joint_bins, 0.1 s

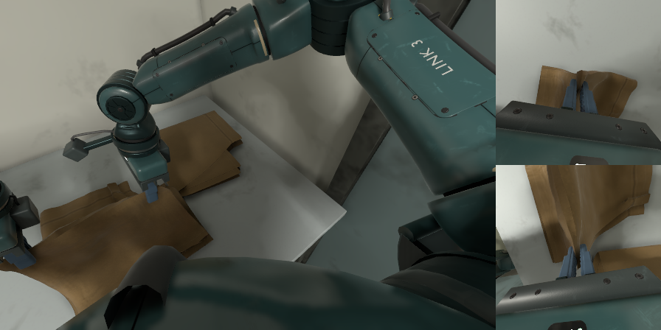R joints 107 5 -113 91 115 -59 -33, 407 75 948, -6 18 -98, 94 33 0, 9. L joints 96 62 -100 127 -93 97 -7, 346 277 951, -7 22 -97, 95 32 1, 8. Torso joints 395. Base. Head -20 49. Camera 103 -27 1320, 62 -23 -75, -34 -94 0

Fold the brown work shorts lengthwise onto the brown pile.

131 129 131 128 130 124 128 17 132 128 131 128 133 132 128 15 130 128 128 128 128 128
